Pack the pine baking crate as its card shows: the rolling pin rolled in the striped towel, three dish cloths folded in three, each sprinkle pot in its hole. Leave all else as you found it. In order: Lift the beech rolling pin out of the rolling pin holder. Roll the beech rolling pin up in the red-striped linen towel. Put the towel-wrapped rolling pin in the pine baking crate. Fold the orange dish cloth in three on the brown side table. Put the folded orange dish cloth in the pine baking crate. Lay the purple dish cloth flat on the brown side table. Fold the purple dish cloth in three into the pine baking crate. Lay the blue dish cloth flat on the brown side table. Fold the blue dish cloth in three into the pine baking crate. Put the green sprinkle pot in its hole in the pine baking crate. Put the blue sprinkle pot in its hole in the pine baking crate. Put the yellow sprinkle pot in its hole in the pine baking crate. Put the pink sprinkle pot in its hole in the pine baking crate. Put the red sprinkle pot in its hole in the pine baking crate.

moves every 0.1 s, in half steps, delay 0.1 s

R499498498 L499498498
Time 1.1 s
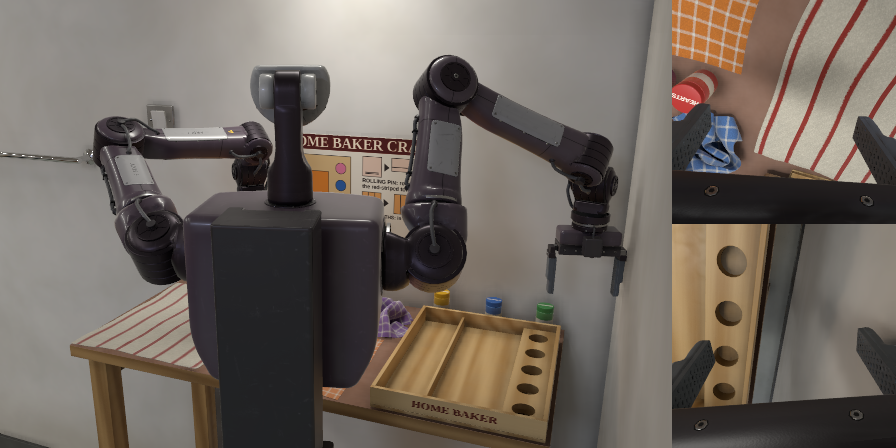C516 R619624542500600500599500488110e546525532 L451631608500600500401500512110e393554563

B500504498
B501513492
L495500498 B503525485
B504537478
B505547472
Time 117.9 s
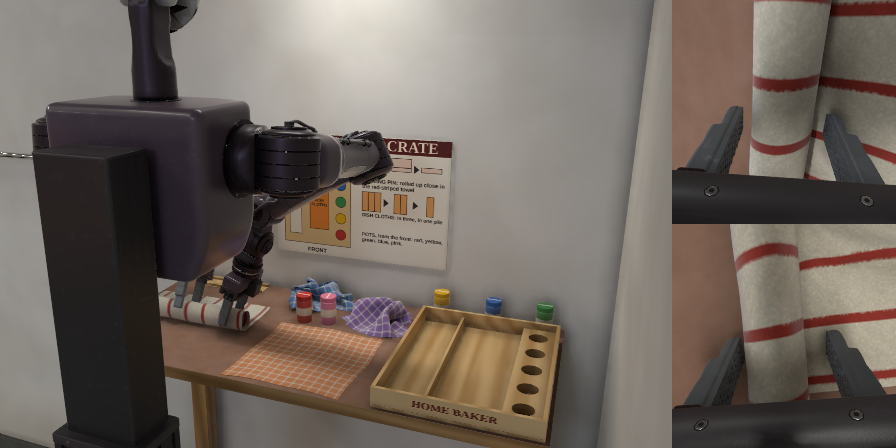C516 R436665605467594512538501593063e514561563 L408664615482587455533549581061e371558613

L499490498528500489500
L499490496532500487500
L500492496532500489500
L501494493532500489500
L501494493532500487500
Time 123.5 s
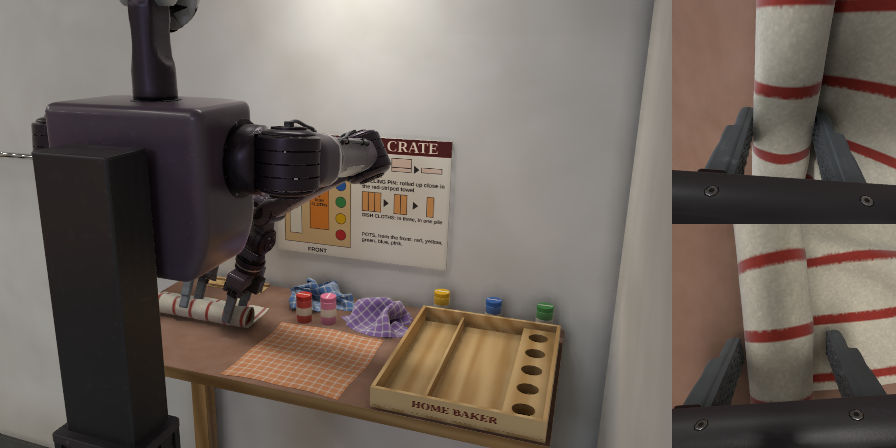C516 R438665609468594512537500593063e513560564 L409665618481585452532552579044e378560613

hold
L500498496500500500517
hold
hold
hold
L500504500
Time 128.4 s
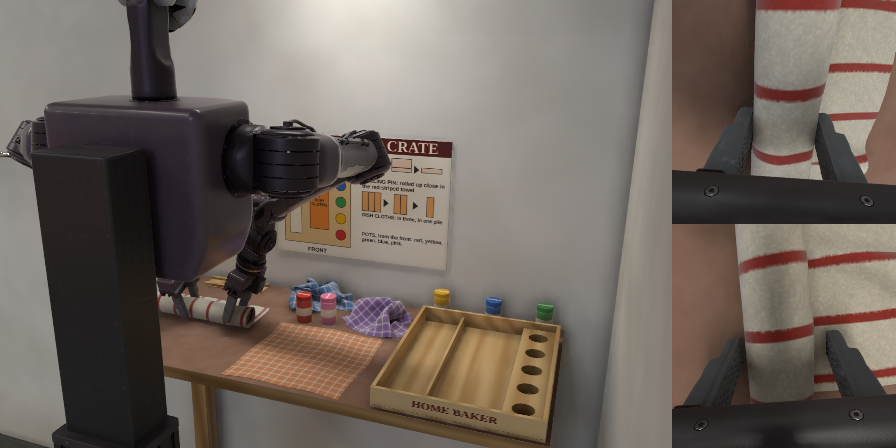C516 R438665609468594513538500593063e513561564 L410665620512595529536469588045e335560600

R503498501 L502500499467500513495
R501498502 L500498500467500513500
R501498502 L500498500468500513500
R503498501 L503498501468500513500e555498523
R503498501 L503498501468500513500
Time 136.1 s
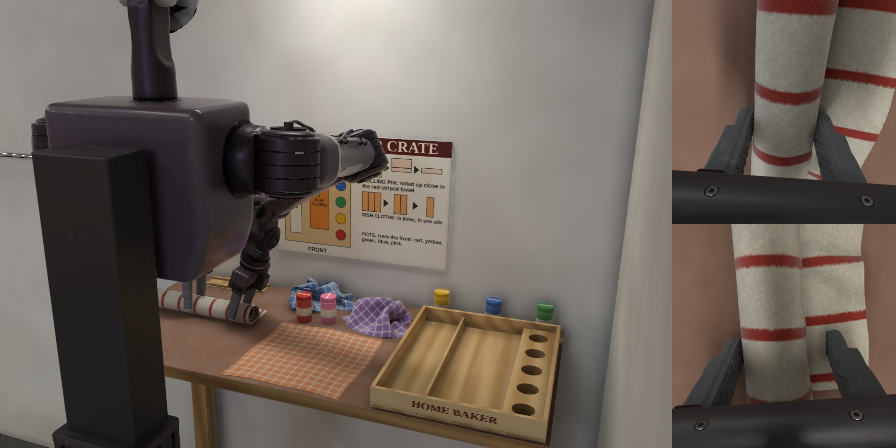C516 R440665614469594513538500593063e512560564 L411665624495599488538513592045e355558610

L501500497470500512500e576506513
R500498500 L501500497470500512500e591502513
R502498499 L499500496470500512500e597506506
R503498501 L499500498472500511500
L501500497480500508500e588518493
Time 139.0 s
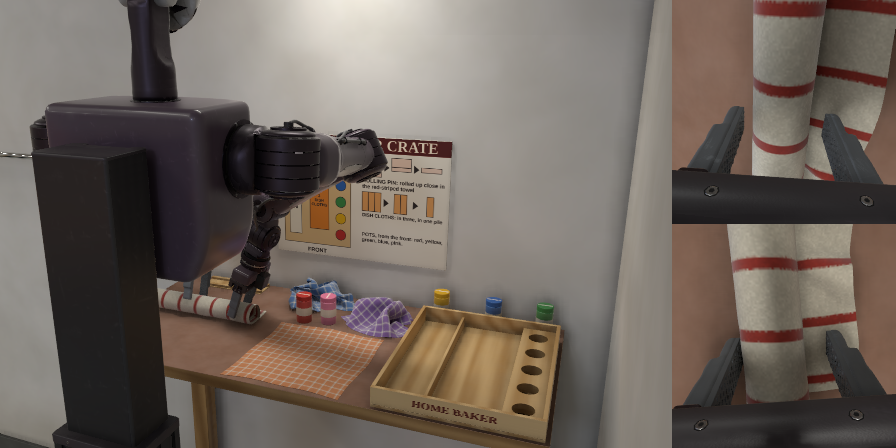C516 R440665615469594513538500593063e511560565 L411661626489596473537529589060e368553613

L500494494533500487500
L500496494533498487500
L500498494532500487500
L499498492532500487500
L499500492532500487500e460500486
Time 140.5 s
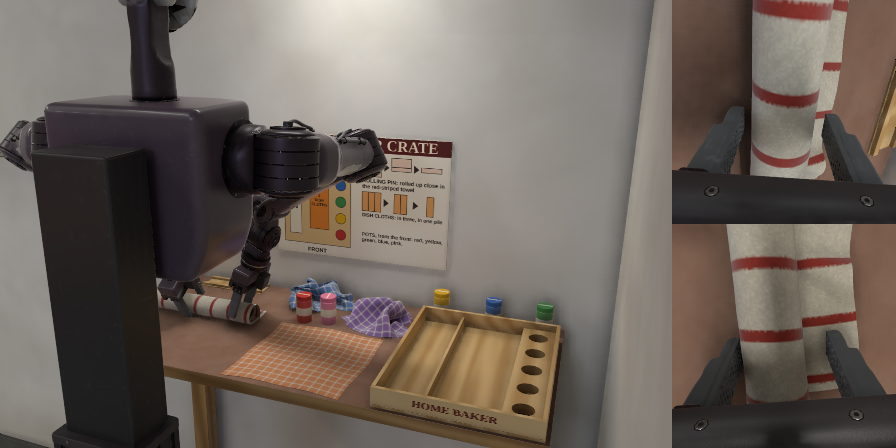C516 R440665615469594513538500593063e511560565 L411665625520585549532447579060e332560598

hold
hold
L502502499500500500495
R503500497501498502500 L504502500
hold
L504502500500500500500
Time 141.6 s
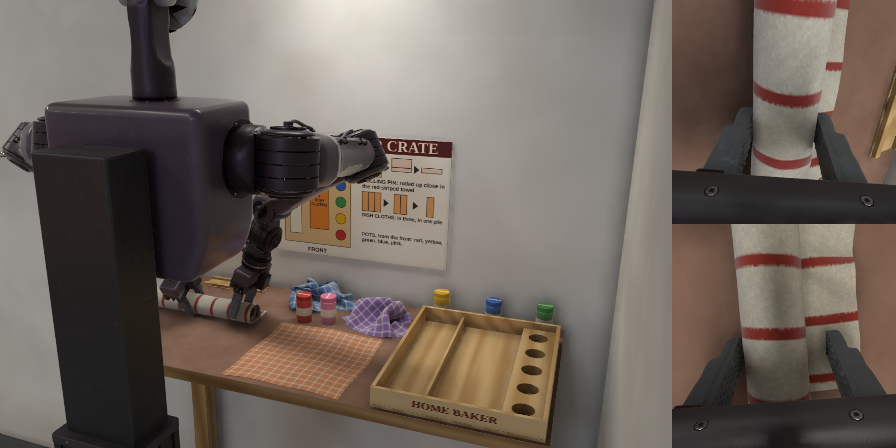C516 R441665615468594513537500593063e512560564 L412666626518586547532450580045e333561599

R503498501 L502498499474500510500
L502498499468500513500
R503498501 L502496499468500513500
L499496498468500513500
R502498499 L499498498470500512500
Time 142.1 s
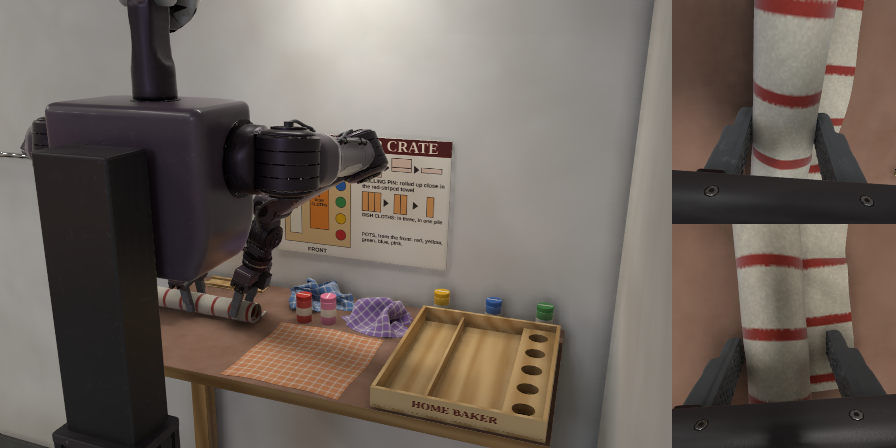C516 R441665616468594513537500593063e511560564 L412666626509597522537477590045e340560604

R502498499 L501498497470500512500
R502498499 L502496499468500513500e555496523
R503498501 L502496499468500513500
L502498499470500512500
R502500499 L502498499470500512500
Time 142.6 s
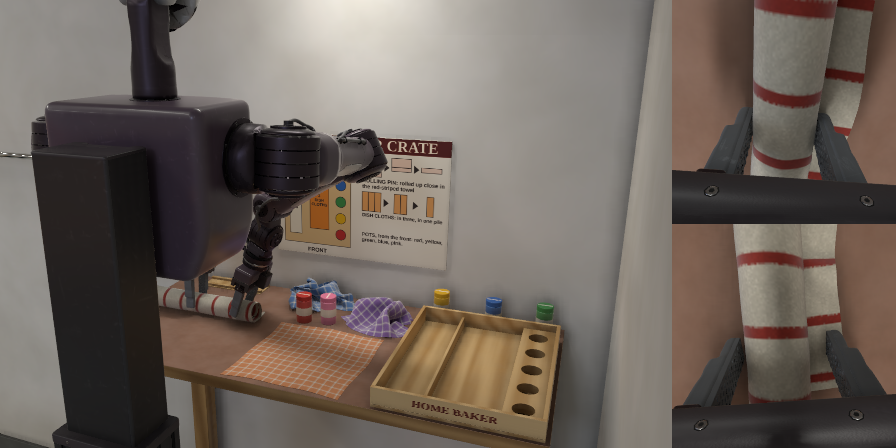C516 R441665617468594513537500593063e511560565 L412665627496600491537510592045e353559609

R502498499 L501498497470500512500
R502498499 L501498497470500512500e581504513
R502498499 L499498498468500513500e596500509
R503498501 L499498498468502513500e610506501
L501498497472500511500
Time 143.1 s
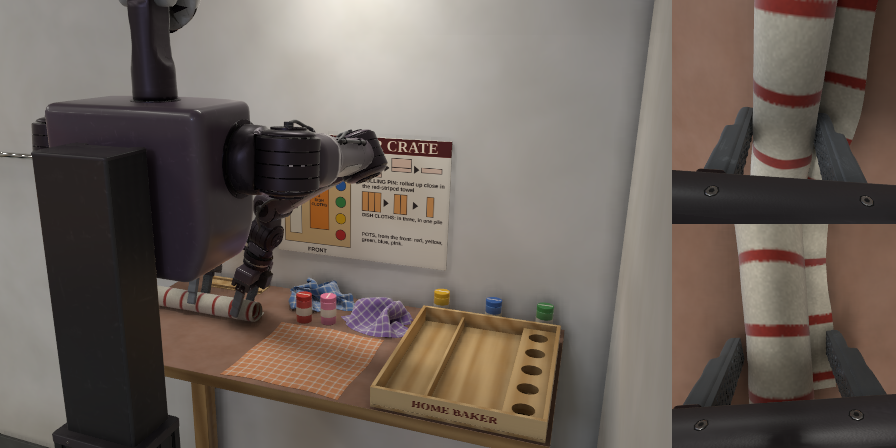C516 R441665617468594513537500593063e511560565 L412666627485591461534541584045e373560612

L501498497480500508500e599524484
R499498498 L501498497487500505500
L501496497
hold
L498498494
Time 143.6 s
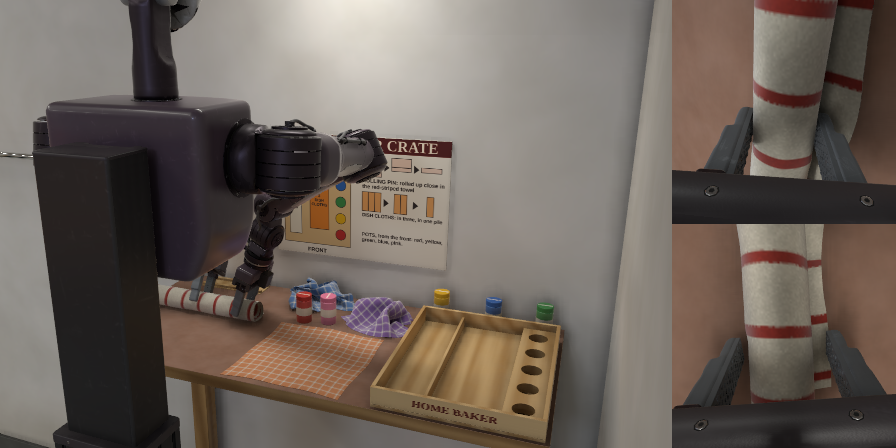C516 R442665618468594513537500593063e511560565 L413665628480584449531555578045e394565610

hold
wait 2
L497498493
hold
L497496493
hold
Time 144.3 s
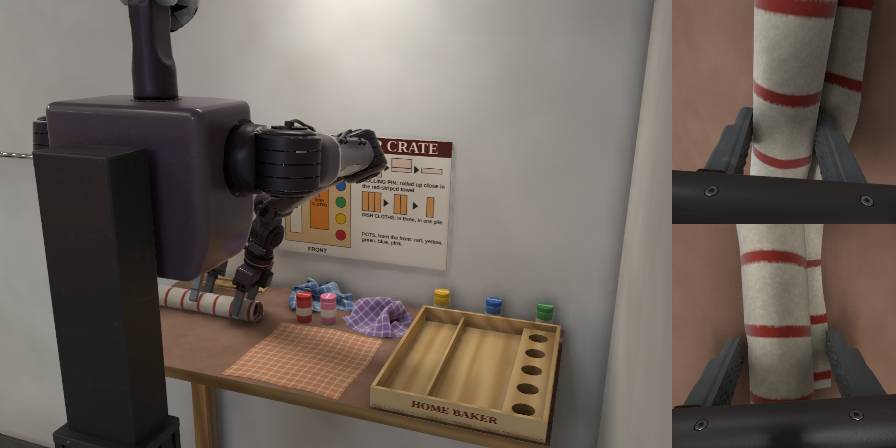C516 R442665618468594513537500593063e511560565 L413665628480584449532554578045e393564610

hold
hold
L499498492500500500515
hold
hold
L498496494
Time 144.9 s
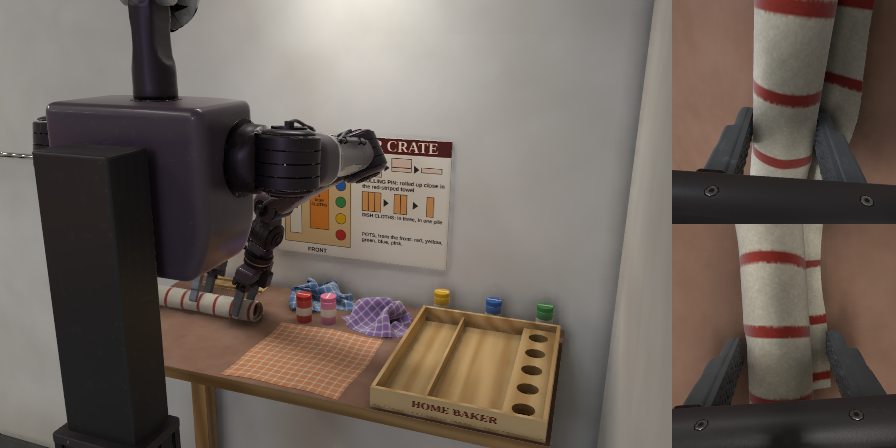C516 R442665618468594513537500593063e511560565 L413665627480584449532554578045e393564610

hold
hold
hold
hold
hold
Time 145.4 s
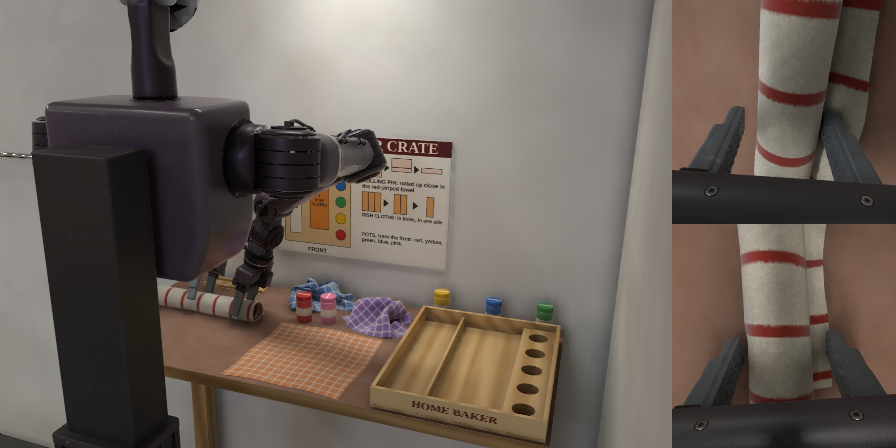C516 R442665618468594513537500593063e511560565 L412664627480584449531555578059e393564610

hold
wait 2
L499502496
L499496498502500499500
L500490500506500498500e488482509
L498484501507500497500e475470508
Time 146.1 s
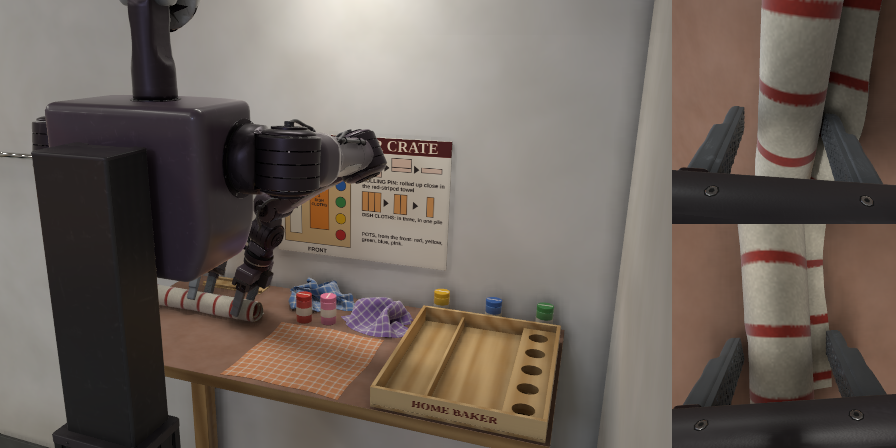C516 R442665618468594513537500593063e511560565 L413664627480584450532554578060e392563610

L497482499513500495500e454468510
L499486496524500490500
L500490496530500490500
L500490496530500488500
L500492496530500488500
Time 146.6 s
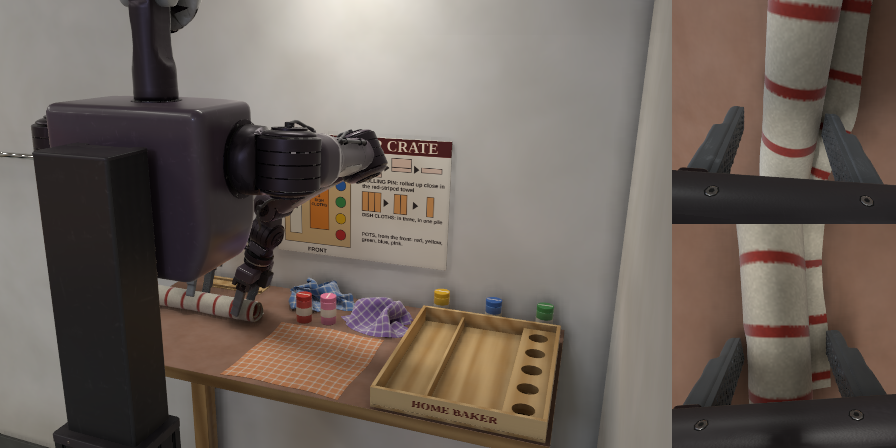C516 R442665618468594513537500593063e511560565 L412661628486593465535537586060e374554613

L500494496530500488500
L501494493530500488500
L501494493530500488500
L500498494530500490500
L500500494530500490500
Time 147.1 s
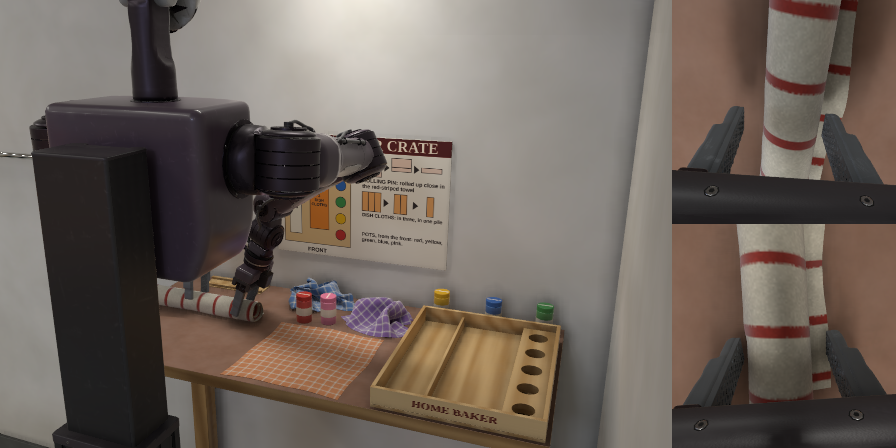C516 R442665618468594513537500593063e511560565 L412660627498600493538507592060e355550610

L500500494530500488500
L499500492530500488500
L499502492530500488500
L499504492530500488500
L500504494530500488500
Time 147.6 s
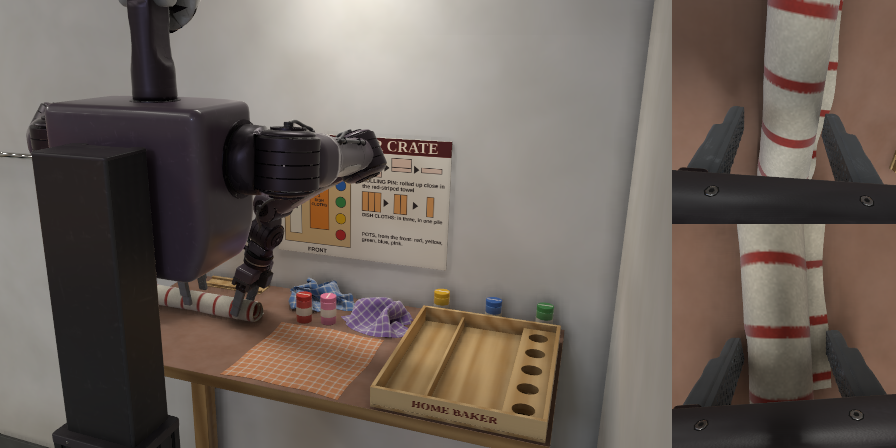C516 R441665618468594513537500593063e511560565 L412660626509597522537476590060e343551606

L501504497532500487500e464526476
L503508501528500489500e469532476
L502512506519500494500e483530485
L503514507514500497500e497524493
L504512505509500496500
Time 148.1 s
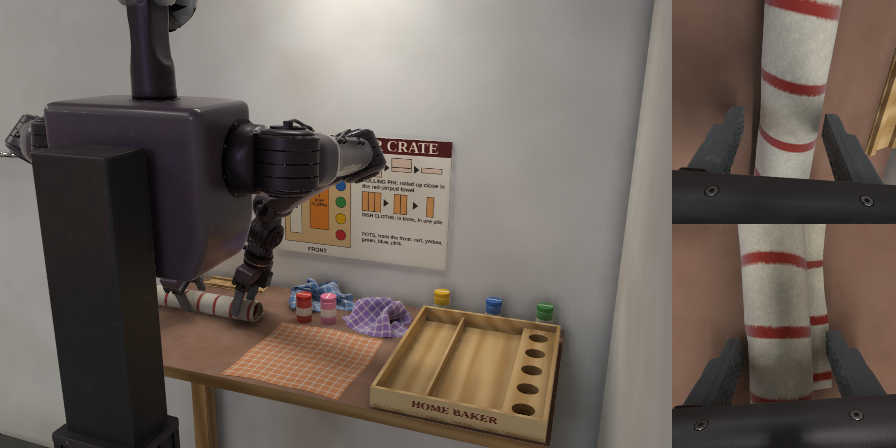C516 R441665618468594513537500593063e511560565 L412663626518587546533451581060e334558600

L503506503
L502502499
hold
hold
hold
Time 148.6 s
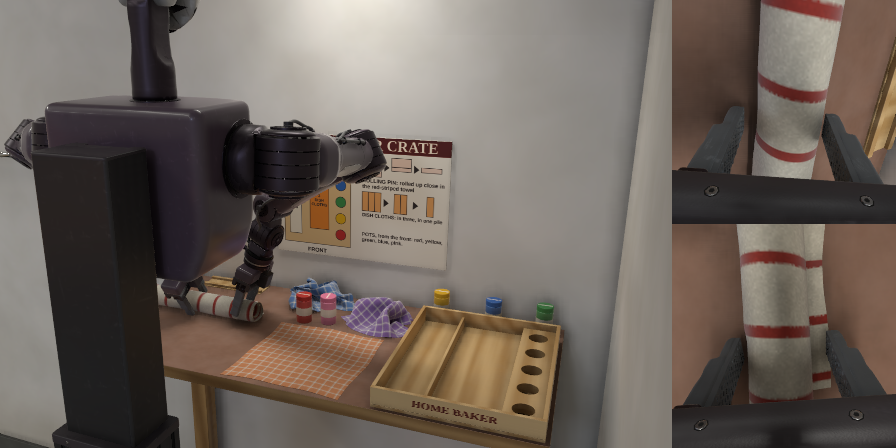C516 R442665618468594513537500593063e511560565 L412665628519585549532447579060e334560600

hold
hold
L503498501
L504498500
L504500499
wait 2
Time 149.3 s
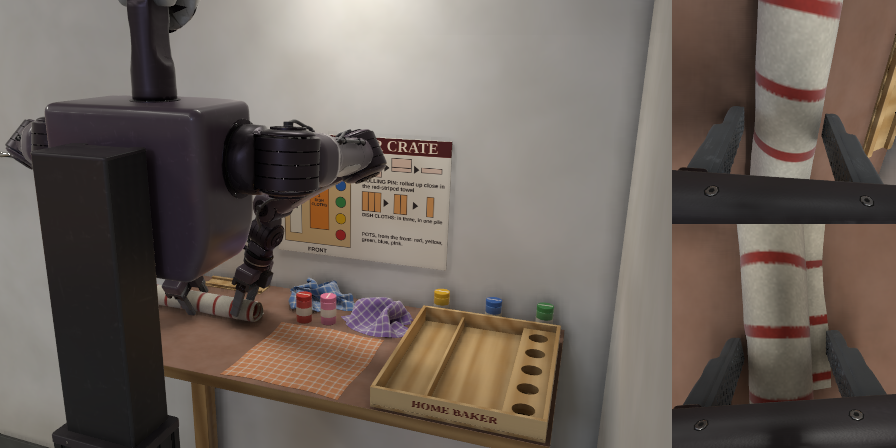C516 R442665618468594513537500593063e511560565 L413665628519585549532447579060e335560600

R500498496498502501500 L500498500502500499495
R500498494
hold
hold
L501498497501500502495
hold
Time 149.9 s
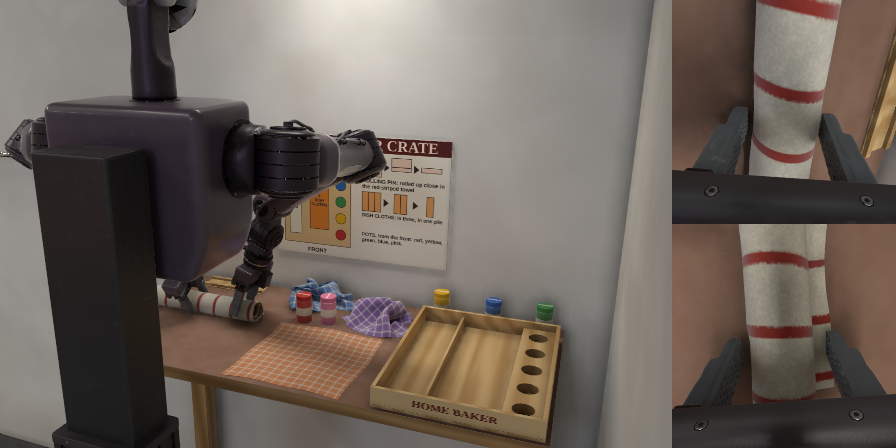C516 R441665618468594512538501593063e511560565 L413665628520585549532447578055e334560600

L501500497496500501495
R502498499 L501500497491500504500
L501500497480500508495
R502498499 L501500497471500509500
R503498501 L501500497468500513500
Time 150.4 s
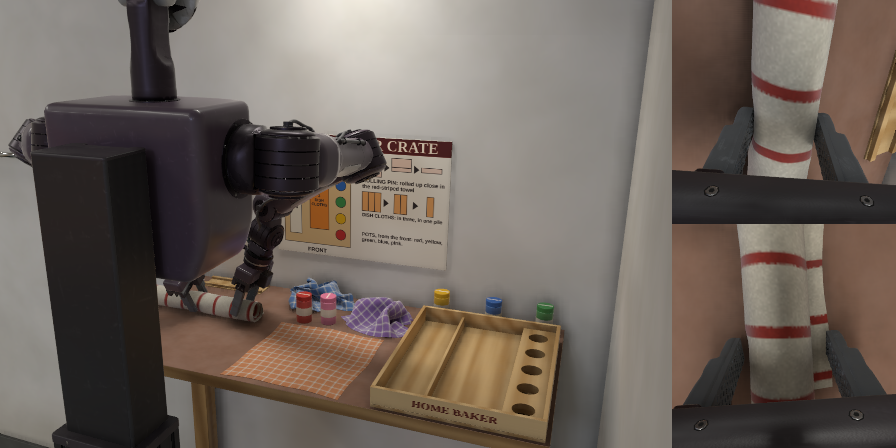C516 R441665618468594512538501593063e511560565 L413665629517589543534454582046e337559601

R503498501 L499500498467500513500
L499500498468500513500
R502498499 L501498497468500513500
R502498499 L501498497468500513500e550494523
R503498501 L502498499470500512500
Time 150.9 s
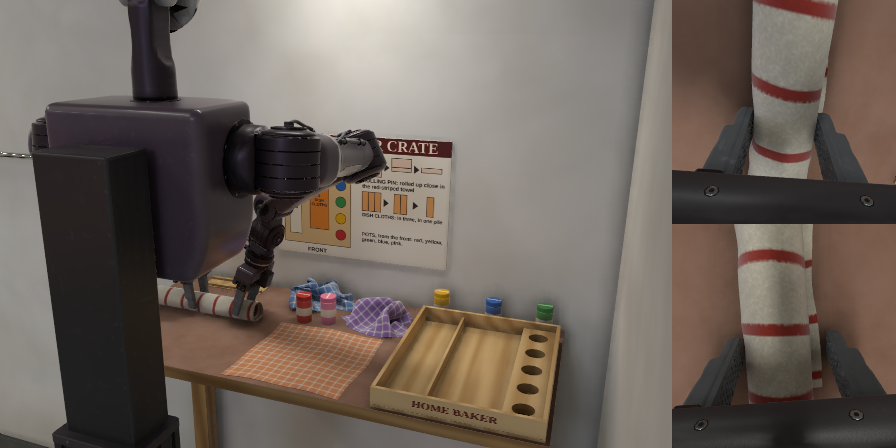C516 R442665619468594512538501593063e511560565 L413665629505599513537486592046e346558607

L502498499470500512500
R502498499 L501500497468500513500
R502500499 L501500497468500513500
R502500499 L501500497470500510500
R502498499 L500500496468500511500e584508510
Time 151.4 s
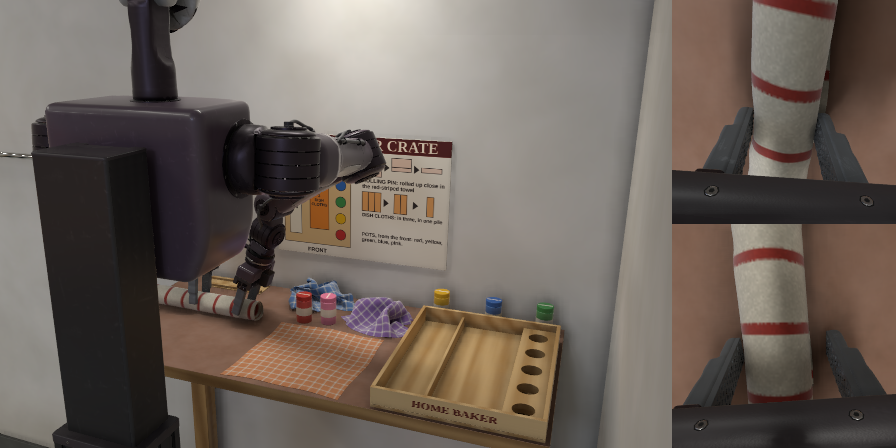C516 R442665619468594512538501593063e510560565 L413665630493598483537518591046e362559611

R503498501 L499500496468500513500e602504507
R503498501 L499502496468500513500e618512498
R502498499 L499502496470500512500
R502498499 L499502496480502508500e606538479
L501500497489502504500
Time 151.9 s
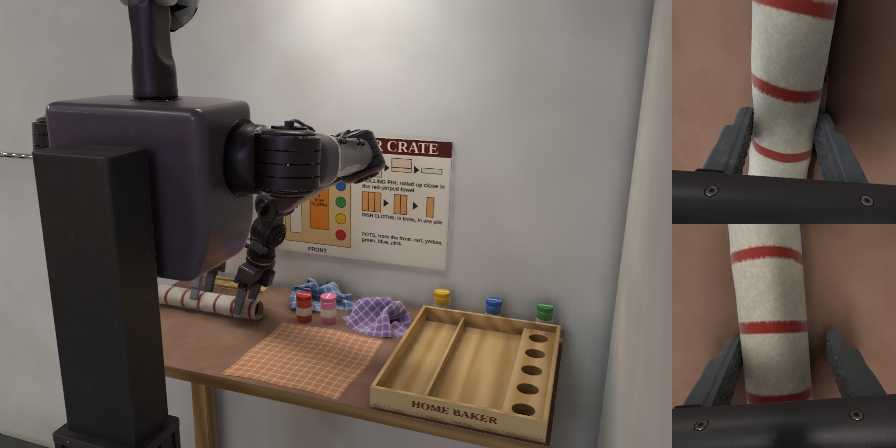C516 R443665620468594512538501593063e510560565 L413665630482587454532549581046e388562611

R499498498 L500500496
hold
hold
hold
L498500494500500500514
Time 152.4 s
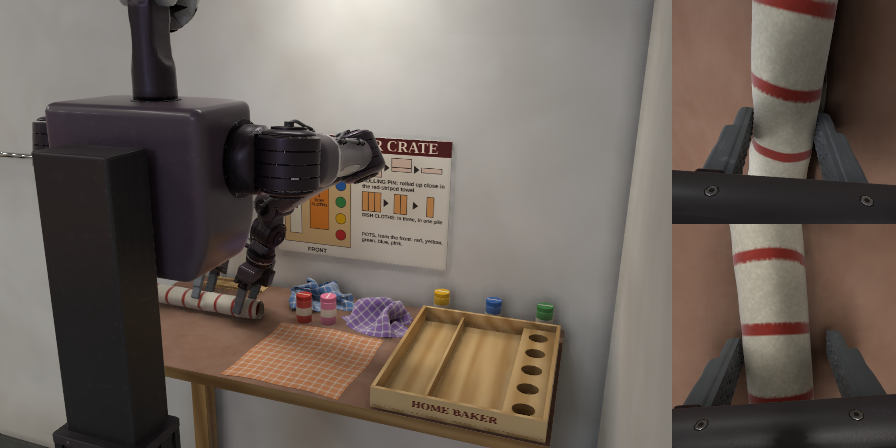C516 R442665620468594512538501593063e510560565 L413665630480584450531554578046e397565608

hold
hold
hold
hold
hold
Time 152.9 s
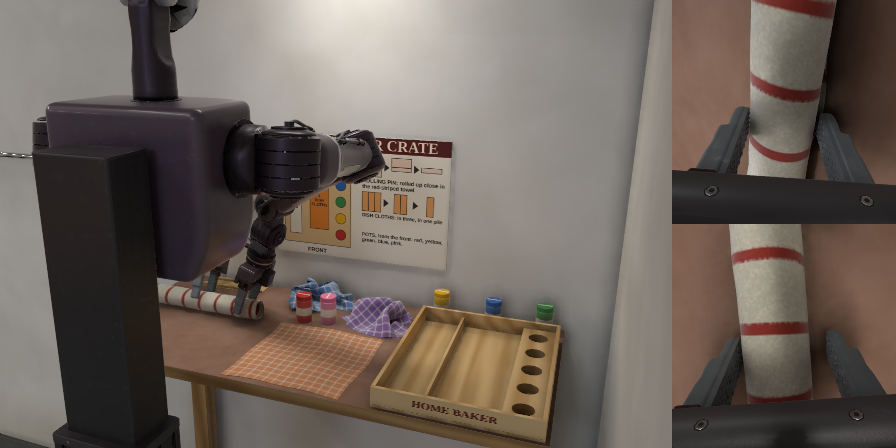C516 R443665620468594512538501593063e510561565 L414665630480584449531554578059e398566608

hold
hold
hold
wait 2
L499494496e502492499
L497490497504502499500e488480507
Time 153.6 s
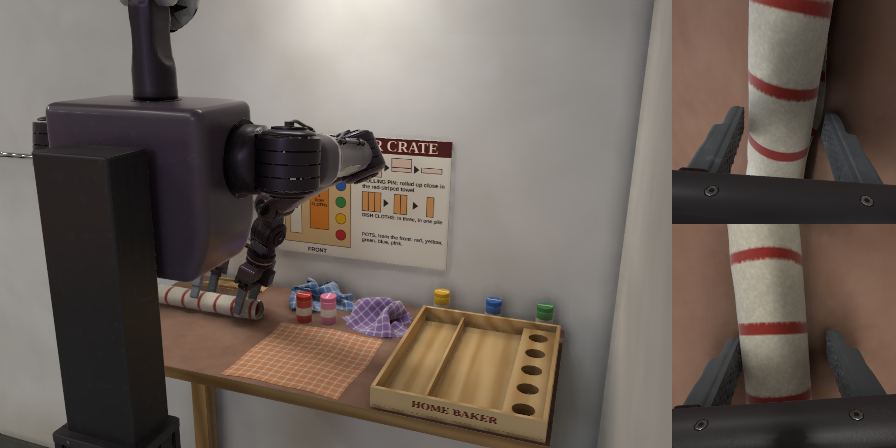C516 R443665620468594512538501593063e510561565 L414665630480584449531554578060e398566608

L497486497510500498500e462468513
L497484497516500496500
L497486497522500491500
L499488498530500488500
L501490497532500487500
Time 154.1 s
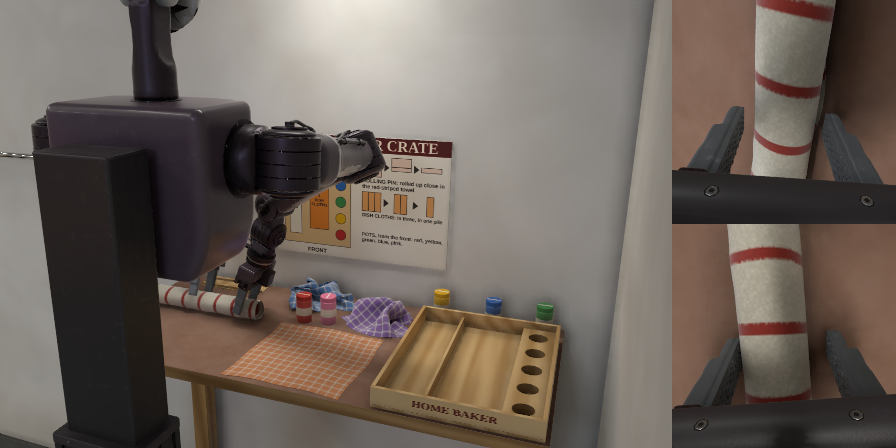C516 R443665620468594512538501593063e510561565 L413662631485591462534540585060e383556613

L502492495532500487500
L501494493532500487500
L501494491532500487500
L500496494530500488500
L500498494530500490500
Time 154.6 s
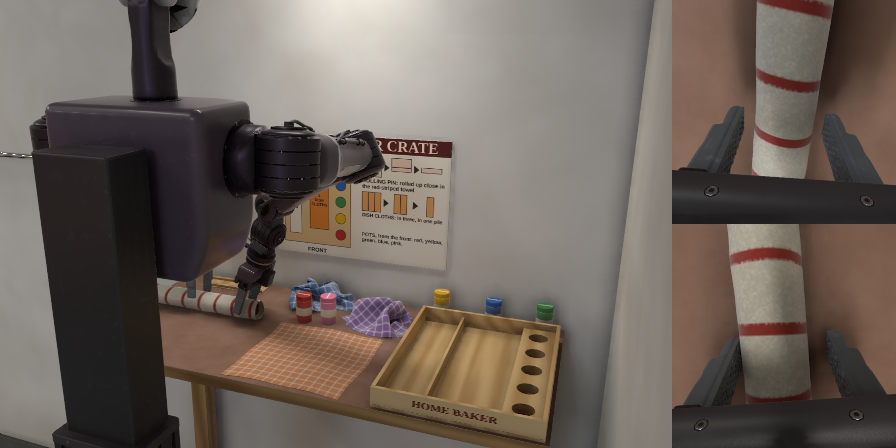C516 R443665620468594512538501593063e510561565 L413660630497600492537509592060e360550611

L499498492532500489500
L499500492532500487500
L499504492530500488500
L500504494530500488500
L500504496530502488500
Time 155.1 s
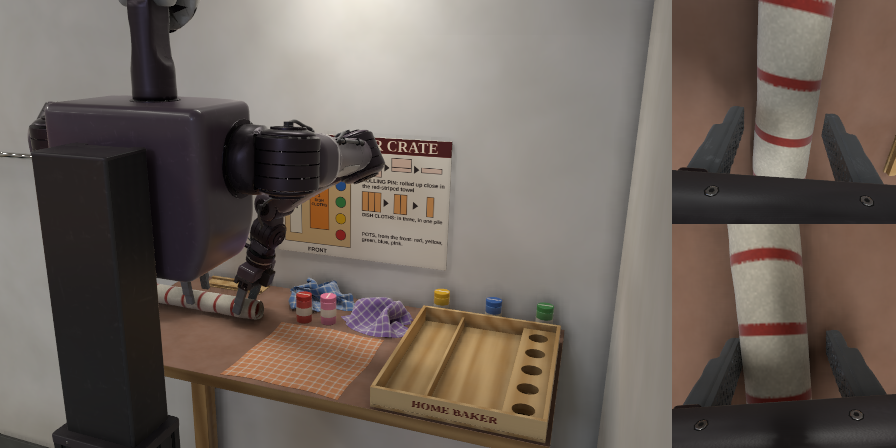C516 R442665620468594512538501593063e510561565 L413661629509597522536477590060e346551607

L502508499529500491500e471524486
L503512503521500494500e482530488
L504516505513500495500e491524493
L502516506509500496500e491520495
L501512504506500498500e496518495
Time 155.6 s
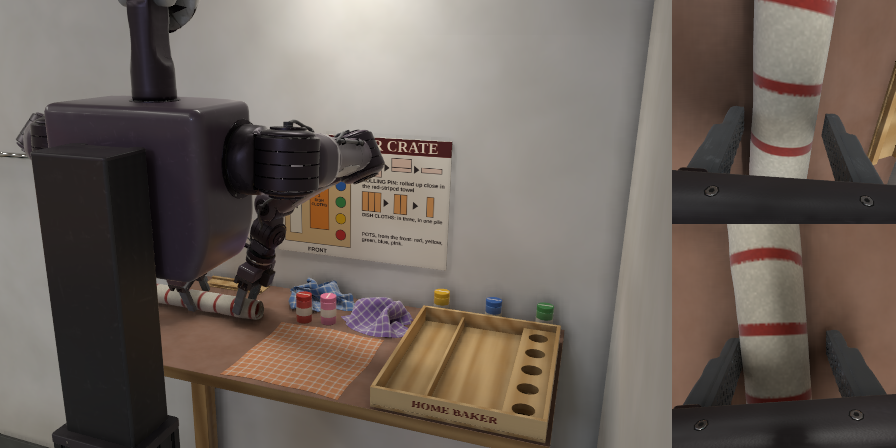C516 R442665620468594512538501593063e510561565 L413664630516590540534457584060e339557603

hold
L502500499502500499500
hold
hold
L501498497500500500492
L504498499
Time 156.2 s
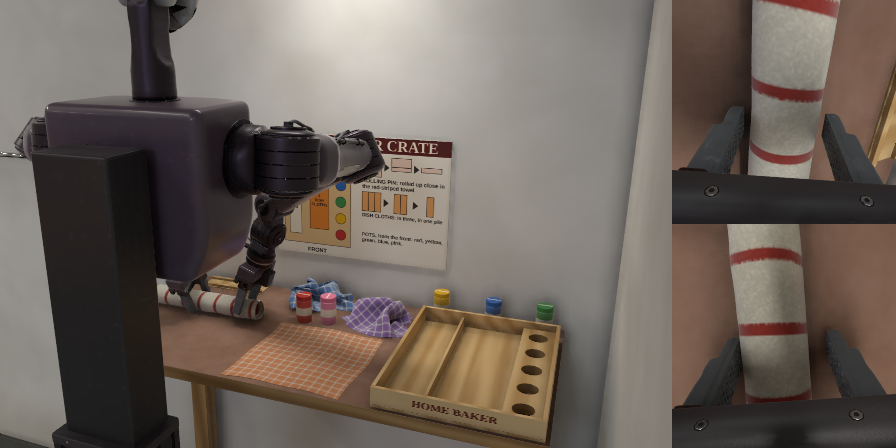C516 R443665620468594512538501593063e510561565 L413666631517589542533455583060e338559602

hold
L502498499
hold
L501498497500500500492
L501498497496500501500
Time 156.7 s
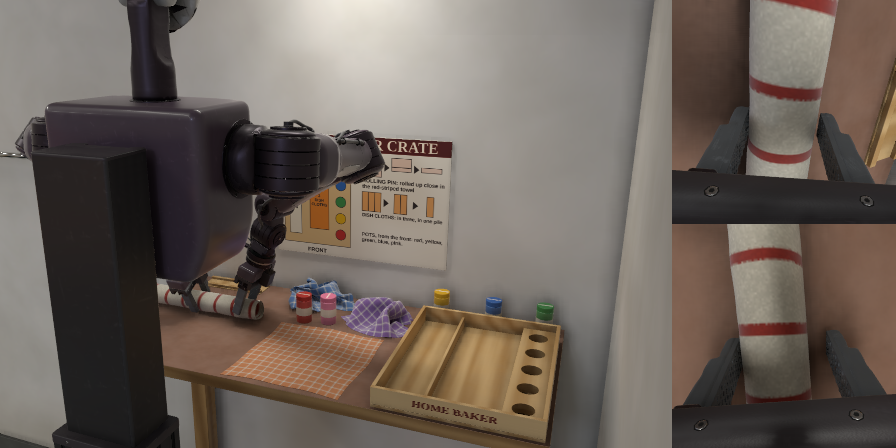C516 R443665620468594512538501593063e510561565 L414666631517589542533455583047e339559603

L501498497491500504492
L501498497481500507500
L501498497472500511500
L501498497468500513500
L501498497470500512500
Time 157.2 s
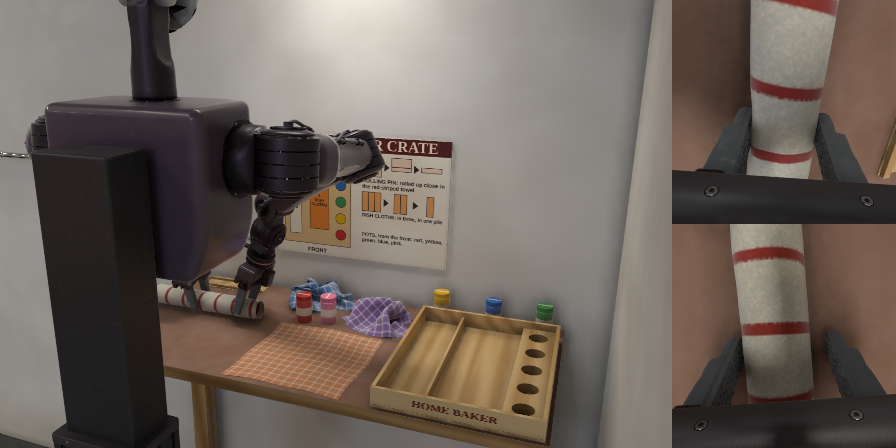C516 R443665620468594512538501593063e510561565 L414666631510596526536472589046e343558605

L501498497470500512500
L500498496470500512500
L500496496478500509500
L501496497489500504500
L501496497496500501500
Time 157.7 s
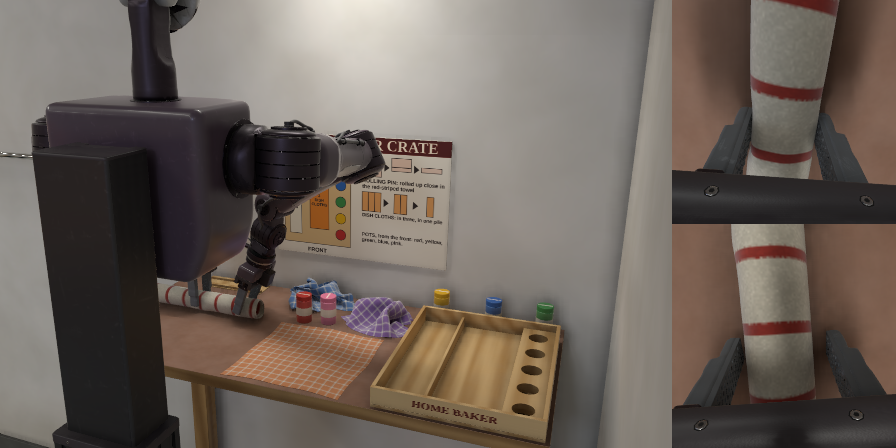C516 R443665620468594512538501593063e510561565 L414666631500600501537499593046e353558609

L501496497498500501500
L501498497
L501498497
hold
R501498497500500500495
R503492497
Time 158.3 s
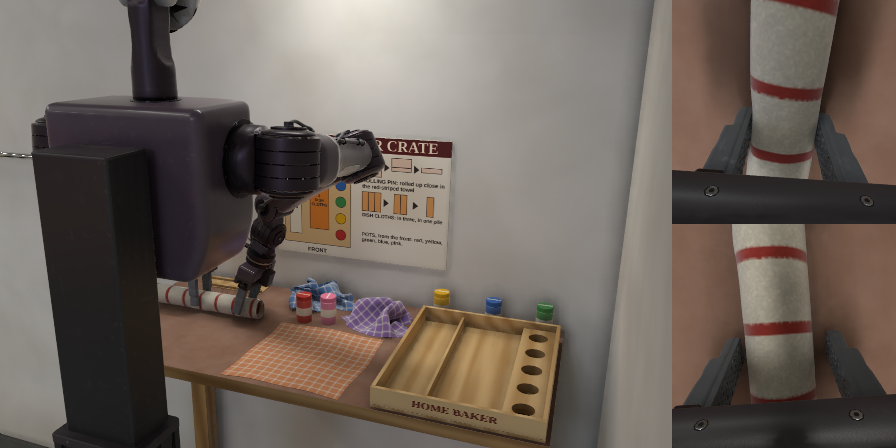C516 R443665620468594512538501593063e510561565 L414666631500600500537500593046e354558610

R505484496
R509474494502500499495
R510464494
R516458491500500500495e516470496
R518454491499500498500
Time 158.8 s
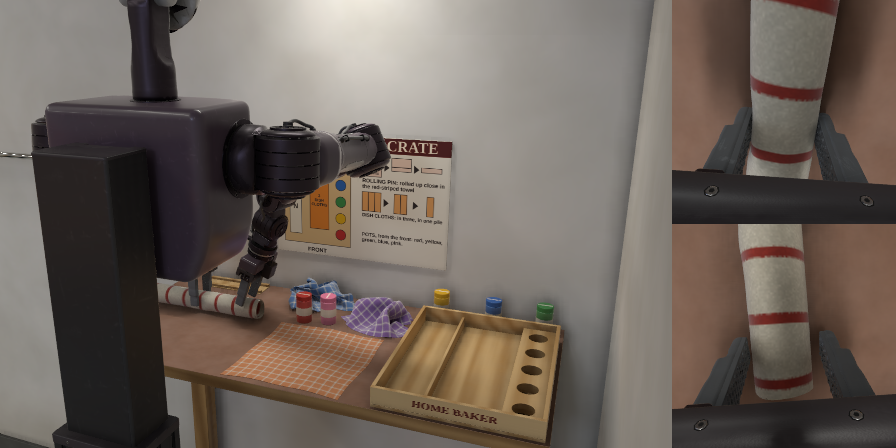C516 R444658620468594513538500593048e513557564 L414666631500600500537500593046e354558610

R524456490499500496495 L501496497
R528458489498500494500
R532462489497500493497 L501492497
R537462491497500493500 L500488496
R542464492497500493500 L500486496
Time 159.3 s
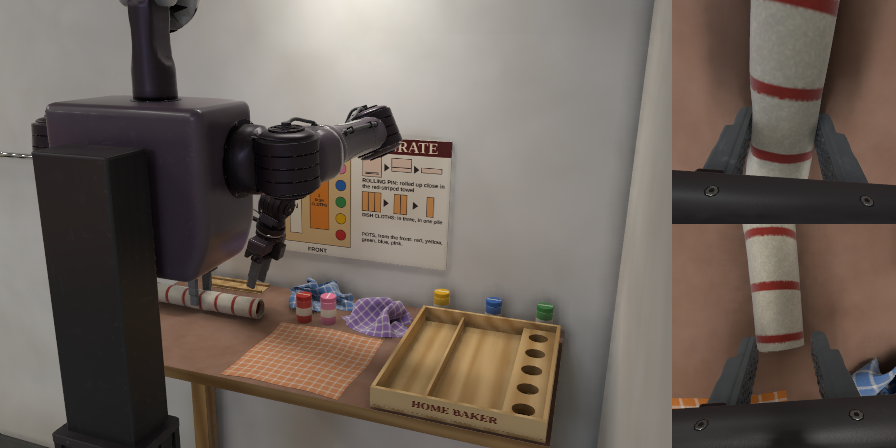C516 R452647617473596511538500593040e518548562 L414665631500600500537500593046e354557610

R544466491497500493500 L501484497502500499500
R546466492497500493500 L501482497e501486502
R549468493497500493500e511470489 L500478496
R548468491497500493500e509468490 L500478496
R547468494497500493500e507472491 L500480496
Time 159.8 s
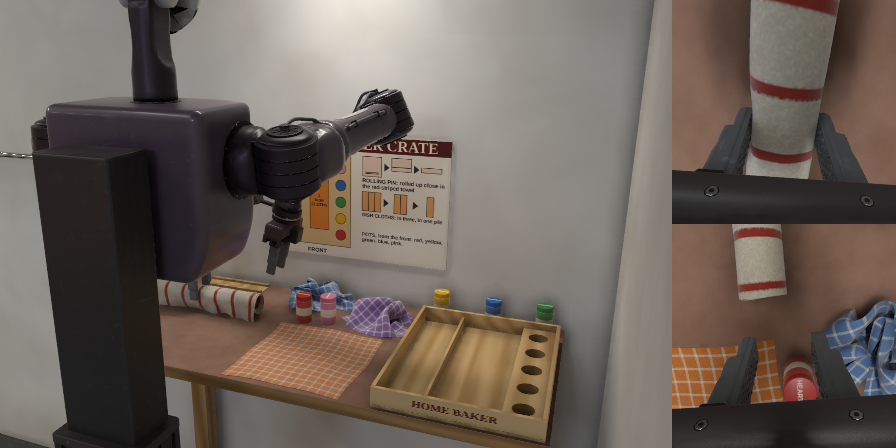C516 R464638616480598508538500593040e523540558 L414661631500600500537500593046e353554610

R547472494497500493500 L498482494
R544468497497498493500 L500478496
R543470495498496494500 L500478496
R544470497500496494500 L500478496
R544470497498494494500 L500478494
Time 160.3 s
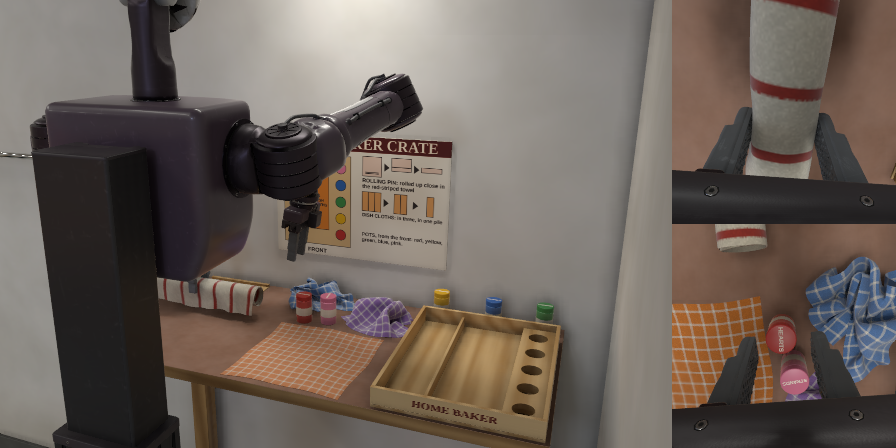C516 R477629615486599506536500593040e526533554 L413656630500600500537500593046e352552609

R543470500498494494500 L498476494
R546470501500494494500 L498474494
R546472501500494494500 L500472494
R546470503499494496500 L499472492
R546472503499494496500e494480496 L499470492
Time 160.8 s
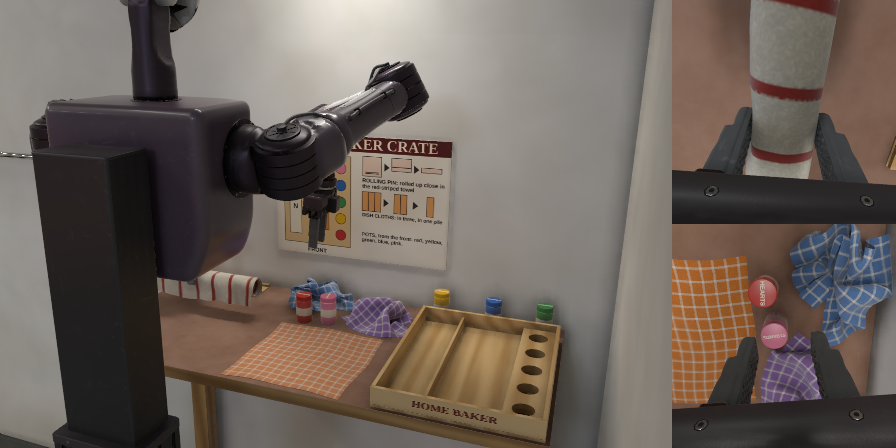C516 R489621616491599504531499595040e528527550 L413650629500600500537500593046e349549608

R547472505498496494500 L499468492
R545472506500494494500 L499468492
R546472507500494494500 L499468492
R546472507498494494500 L497466493
R546474507498494494500 L498466490e499480498
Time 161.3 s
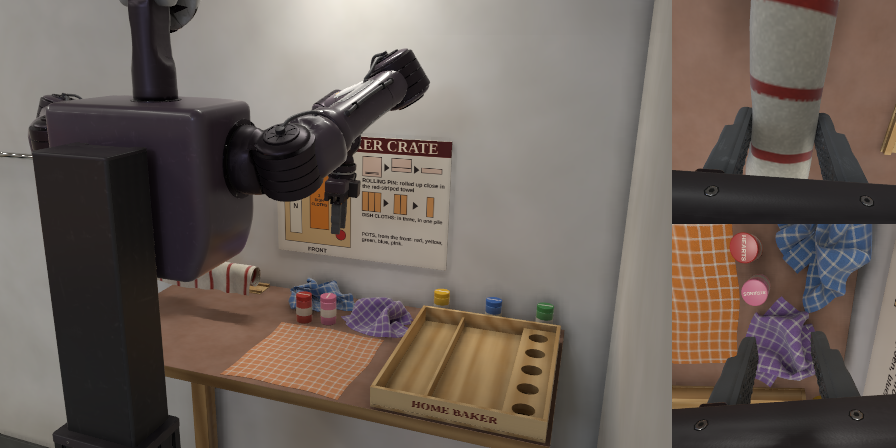C516 R502614618495600502525499597040e528522548 L412642627500600500537500593046e347546607

R547476509500494494500 L498466490e504470499
R544478508500496496500 L498466490e501470497
R536482505499496496500 L497470493e501478497
R525486503 L500478494e504480499
R514492503501498497500 L499486496e506484500
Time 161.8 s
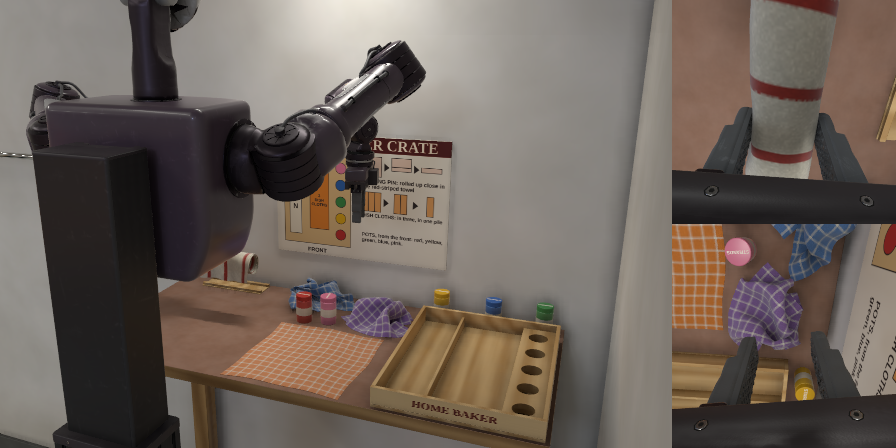C516 R514608621499600500521500598040e526519548 L412634626500600500537500593046e345540606

R508496499 Le507490501
hold
hold
hold
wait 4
B500495498
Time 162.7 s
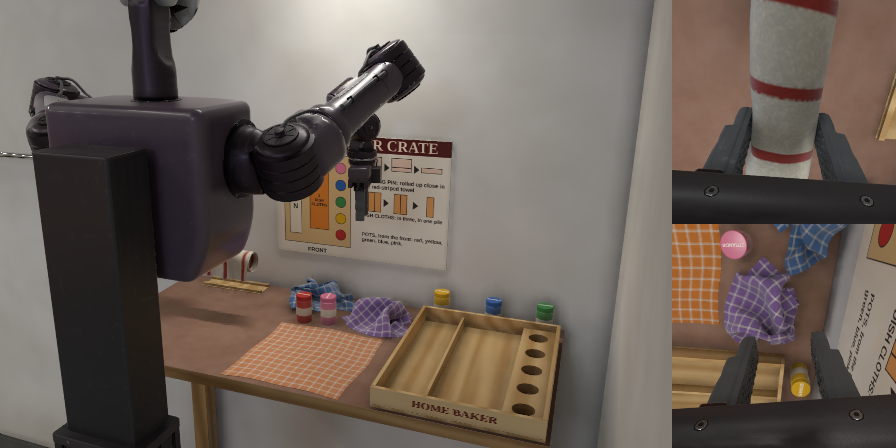C516 R515608621500600501520499598040e525518548 L412633626500600500537500593046e346537605

B499485494
B498473490
B497462486
B496453482
B496447479
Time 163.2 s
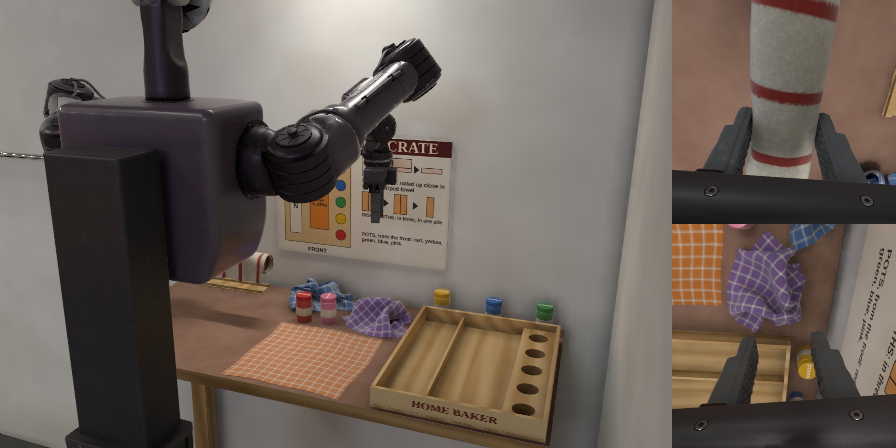C516 R527607614501600500523499597040e537518540 L424633622500600500540500592046e359537603

R500498496500500500500 L500496496 B496443478
B495442478
R493498499 B495443478
B495446479
B496451481
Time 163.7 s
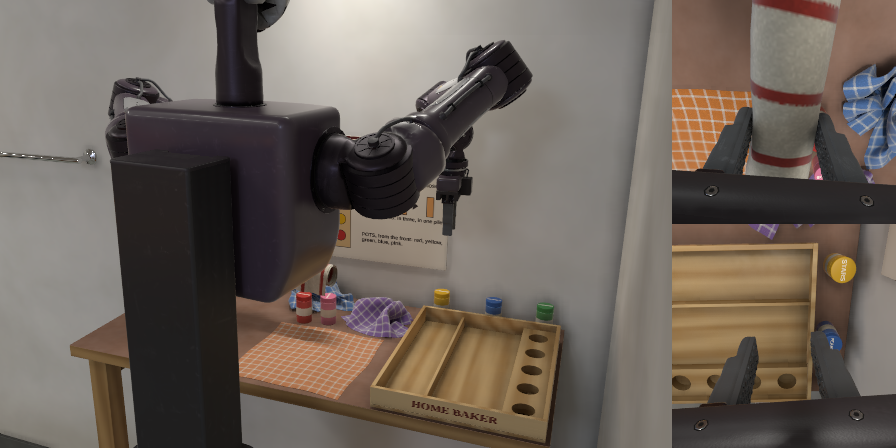C516 R566608590500600500531500595040e567518516 L463633606500600500548500588046e395537593

B497458484
B498467487
B498478491
B499490496
hold
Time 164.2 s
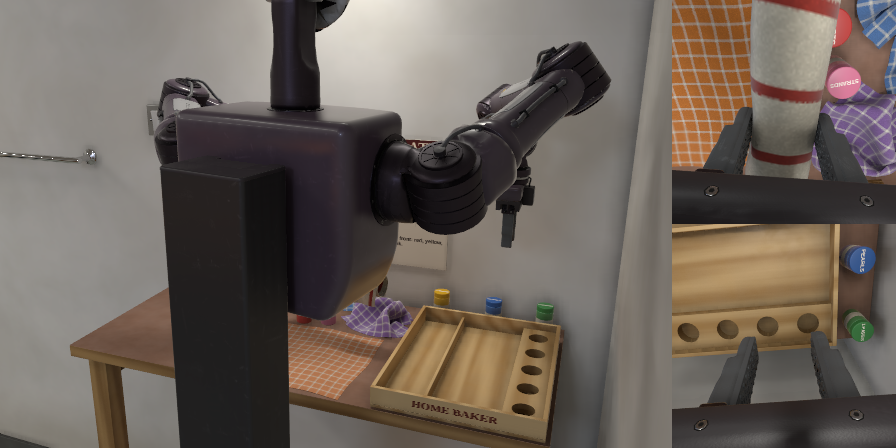C516 R591608571500600501536499593040e587518498 L489633593499600501553500585046e420537585

hold
hold
hold
hold
hold
